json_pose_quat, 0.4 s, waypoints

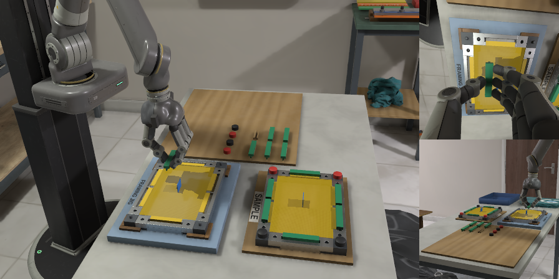R 533 -161 122, 6 2 -100, 96 28 7, 11, tips 0 -19 175, 30 16 178, 0 16 178, -30 16 178. Camera 1164 -1023 782, -43 75 -50, 88 48 -5
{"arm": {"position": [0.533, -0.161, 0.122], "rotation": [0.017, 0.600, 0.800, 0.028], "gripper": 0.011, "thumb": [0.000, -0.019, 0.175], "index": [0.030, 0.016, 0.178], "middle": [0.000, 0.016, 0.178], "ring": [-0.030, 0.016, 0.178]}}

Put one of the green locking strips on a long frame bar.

{"arm": {"position": [0.511, -0.243, 0.097], "rotation": [0.021, 0.600, 0.799, 0.028], "gripper": 0.000, "thumb": [0.000, -0.009, 0.172], "index": [0.030, 0.010, 0.176], "middle": [0.000, 0.009, 0.176], "ring": [-0.030, 0.012, 0.176]}}
